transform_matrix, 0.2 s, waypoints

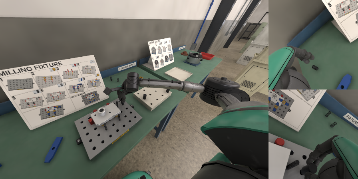R 486 -157 70, 0 0 -100, 100 1 0, 14, tips 15 31 124, 23 58 125, 6 60 125, -10 43 55, -22 42 50. L 384 425 172, 1 -1 -100, -99 -17 0, 95, tips 15 8 124, 23 -102 125, 6 -102 126, -10 -40 66, -22 -40 59. Base. Head -26 35. Camera 120 -39 476, 67 -36 -65, -44 -90 4
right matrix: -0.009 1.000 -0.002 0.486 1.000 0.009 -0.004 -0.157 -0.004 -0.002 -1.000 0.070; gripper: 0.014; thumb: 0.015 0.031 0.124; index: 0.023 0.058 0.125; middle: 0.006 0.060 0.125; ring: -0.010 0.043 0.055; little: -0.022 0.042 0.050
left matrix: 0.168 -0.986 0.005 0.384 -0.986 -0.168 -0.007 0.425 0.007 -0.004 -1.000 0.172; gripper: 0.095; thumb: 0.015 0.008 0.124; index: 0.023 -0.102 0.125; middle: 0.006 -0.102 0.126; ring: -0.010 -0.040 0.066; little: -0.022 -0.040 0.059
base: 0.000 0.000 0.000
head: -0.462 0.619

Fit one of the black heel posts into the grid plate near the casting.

right matrix: -0.010 1.000 -0.012 0.486 1.000 0.010 0.000 -0.157 0.001 -0.012 -1.000 0.056; gripper: 0.001; thumb: 0.017 0.048 0.118; index: 0.021 0.048 0.121; middle: 0.006 0.053 0.121; ring: -0.010 0.043 0.056
left matrix: 0.163 -0.987 0.000 0.384 -0.987 -0.163 -0.011 0.425 0.011 0.002 -1.000 0.172; gripper: 0.094; thumb: 0.015 0.007 0.125; index: 0.024 -0.102 0.125; ring: -0.010 -0.040 0.065; little: -0.021 -0.040 0.059
head: -0.452 0.606
